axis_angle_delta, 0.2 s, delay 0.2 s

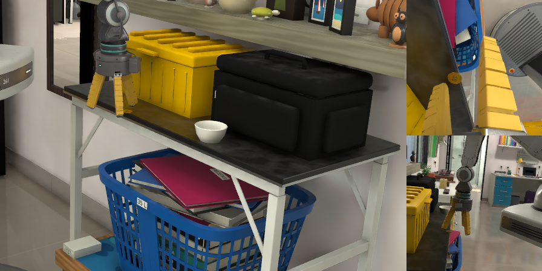R 349 224 761, 3 2 -100, -52 -85 -4, 93. Camera 828 -1359 1230, -15 94 -30, 98 18 7

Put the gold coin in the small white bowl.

position: 0.5 0.8 -0.5; rotation: 0.63 -0.75 -0.21 15.5; gripper: 4.6
